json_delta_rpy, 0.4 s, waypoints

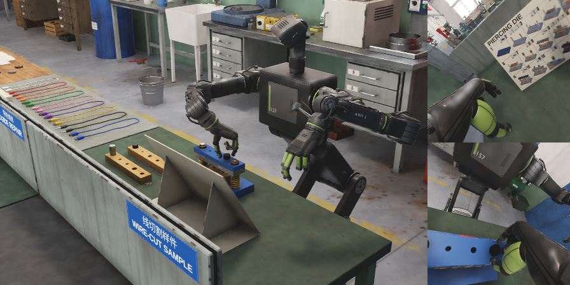R 438 55 151, 0 1 -100, -90 43 1, 20, tips 15 23 124, 15 71 125, 7 44 74, -10 40 66, -21 39 59. L 439 397 211, 0 0 -100, -100 -1 0, 68, tips 15 -5 124, 24 -88 126, 6 -89 125, -10 -40 66, -21 -39 59. Base. Camera 1504 1344 939, -56 -72 -41, -78 63 -3

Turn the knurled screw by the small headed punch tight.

{"right": {"position": {"x": 0.3, "y": -1.5, "z": -1.3}, "rotation": {"roll": -0.8, "pitch": 0.1, "yaw": 4.4}, "grip": 0.21, "thumb": {"thumb_x": -0.1, "thumb_y": 0.1, "thumb_z": 0.0}, "index": {"index_x": -0.1, "index_y": -0.2, "index_z": 0.0}, "middle": {"middle_x": -0.1, "middle_y": 0.3, "middle_z": -0.4}, "ring": {"ring_x": 0.0, "ring_y": -0.1, "ring_z": -0.9}, "little": {"little_x": -0.5, "little_y": 0.1, "little_z": -0.4}}, "left": {"position": {"x": -0.2, "y": -1.1, "z": -1.1}, "thumb": {"thumb_x": -0.1, "thumb_y": 0.6, "thumb_z": -0.1}, "index": {"index_x": -0.1, "index_y": -0.7, "index_z": -0.1}, "middle": {"middle_x": 0.0, "middle_y": 0.2, "middle_z": 0.0}, "ring": {"ring_x": -0.1, "ring_y": -0.1, "ring_z": -0.4}, "little": {"little_x": -0.1, "little_y": -0.1, "little_z": 0.0}}, "base": {"forward": 0.0, "left": 0.1, "turn_left": 0.0}}
